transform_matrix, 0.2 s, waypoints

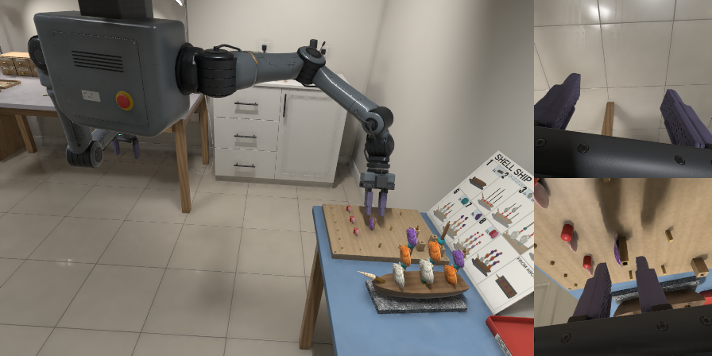R 126 -732 842, -46 -10 -88, 22 -98 0, 31. L 415 370 710, 0 0 -100, 0 100 0, 94. Base. Camera -758 -571 1430, 84 18 -51, 25 -97 6
right matrix: 0.863 0.220 -0.455 0.126 0.193 -0.976 -0.104 -0.732 -0.467 0.001 -0.884 0.842; gripper: 0.031
left matrix: -1.000 0.000 0.000 0.415 0.000 1.000 0.000 0.370 0.000 0.000 -1.000 0.710; gripper: 0.094
base: 0.000 0.000 0.000

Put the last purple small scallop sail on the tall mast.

right matrix: 0.863 0.220 -0.455 0.120 0.194 -0.976 -0.104 -0.733 -0.467 0.001 -0.884 0.812
left matrix: -1.000 0.000 0.000 0.415 0.000 1.000 0.000 0.369 0.000 0.000 -1.000 0.711
base: 0.000 0.001 0.000
